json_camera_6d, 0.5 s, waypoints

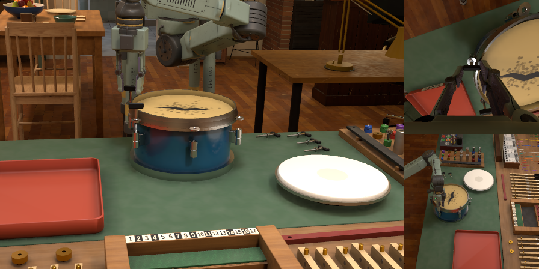R -185 -128 1444, -4 94 33, 100 7 -6, 35. Base. Camera 554, 4 -94 -33
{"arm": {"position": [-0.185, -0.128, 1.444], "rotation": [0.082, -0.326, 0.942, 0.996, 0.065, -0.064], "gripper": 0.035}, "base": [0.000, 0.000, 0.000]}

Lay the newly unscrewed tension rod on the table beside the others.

{"arm": {"position": [-0.179, -0.128, 1.446], "rotation": [-0.778, -0.242, 0.579, 0.626, -0.230, 0.745], "gripper": 0.032}, "base": [0.000, 0.000, 0.000]}
